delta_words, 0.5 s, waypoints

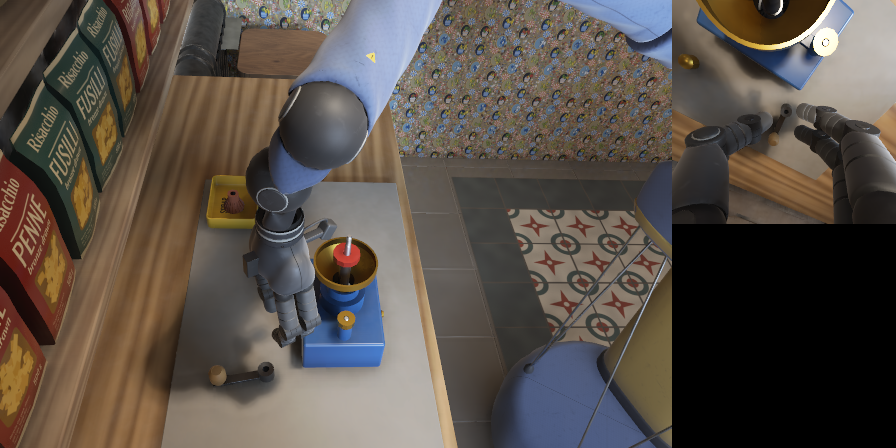R -34 690 475, 0 100 -1, 53 -1 -85, 28, tips 0 -26 176, 15 24 178, -15 25 178. Camera 843, 5 72 69, 100 -7 0

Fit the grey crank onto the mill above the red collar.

R left 22 down 73 near 19 tipaway 0 open 1t500500500i500500500m500500500
